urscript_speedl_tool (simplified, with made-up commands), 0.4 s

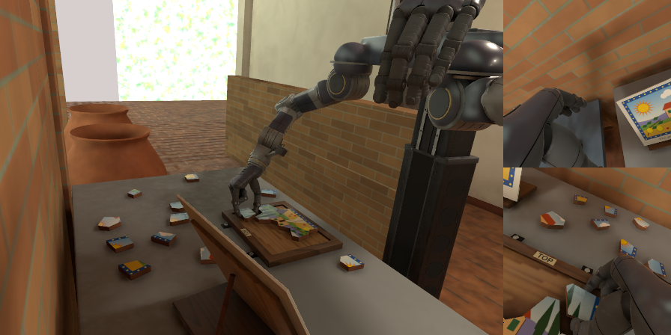R 11 445 921, 15 95 -28, -88 0 -47, 26, tips 15 18 124, 15 73 126, 6 45 63, -10 42 56, -22 41 51. L 182 31 407, 0 100 0, 68 0 73, 96, tips 15 12 123, 21 -106 124, 4 -106 125, -13 -107 122, -28 -104 102. Base. Camera 475, 2 32 95, 100 -6 0

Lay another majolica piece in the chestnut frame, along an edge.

right: speedl(in_tool([0.008, 0.000, -0.018, 0.32, -0.01, 0.10]), a=5)
right: rq_move(174)
right: set_thumb([-0.001, -0.002, 0.000])
right: set_index([0.000, 0.009, 0.000])
right: set_middle([0.000, -0.001, 0.009])
right: set_ring([0.000, -0.002, 0.008])
right: set_little([-0.002, 0.000, 0.004])
left: speedl(in_tool([0.000, 0.000, 0.000, 0.00, 0.00, 0.00]), a=5)
left: rq_move(0)
left: set_thumb([0.000, 0.000, 0.000])
left: set_index([0.000, 0.000, 0.000])
left: set_middle([0.000, 0.000, 0.000])
left: set_ring([0.000, 0.000, 0.000])
left: set_little([0.000, 0.000, 0.000])
set_base([0.000, 0.000, 0.000])
